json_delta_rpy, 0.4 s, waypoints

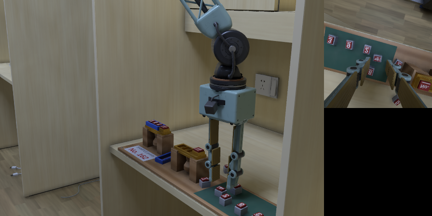R 736 -530 815, 0 0 -100, -14 99 0, 46. Camera 81 -1208 1258, 54 80 -27, 83 -56 0

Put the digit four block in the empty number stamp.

{"arm": {"position": {"x": -1.6, "y": -3.3, "z": -19.6}, "rotation": {"roll": 0.0, "pitch": 0.0, "yaw": -1.3}}}
